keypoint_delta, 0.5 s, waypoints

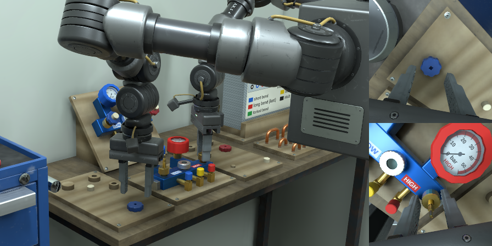R 72 543 1512, 0 100 0, -26 0 96, 33. L -86 547 1272, 0 100 0, -96 0 26, 45. Base. Camera 595, 1 29 96, 100 -4 0

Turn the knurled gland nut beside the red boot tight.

R500499500537501542461501459 L500500500 B500500500
